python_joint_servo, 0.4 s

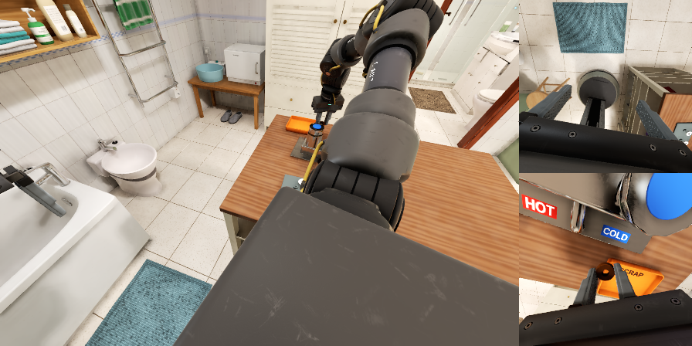R joints -4 116 -49 74 -37 30 -47, 243 -845 94, 6 -15 -99, 77 64 -5, 29. L joints 151 -6 -135 100 -26 51 -158, 457 10 285, 0 0 -100, 0 -100 0, 110. Torso joints 706. Base. Head -59 46. Camera 92 -70 544, 36 -60 -72, -86 -52 0
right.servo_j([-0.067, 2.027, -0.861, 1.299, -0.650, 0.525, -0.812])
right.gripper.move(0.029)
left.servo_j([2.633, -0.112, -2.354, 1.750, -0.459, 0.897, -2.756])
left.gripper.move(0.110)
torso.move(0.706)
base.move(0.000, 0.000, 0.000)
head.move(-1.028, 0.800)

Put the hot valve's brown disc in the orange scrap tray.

right.servo_j([-0.331, 1.930, -0.528, 1.095, -0.737, 0.496, -0.561])
right.gripper.move(0.000)
left.servo_j([2.633, -0.112, -2.354, 1.749, -0.459, 0.898, -2.756])
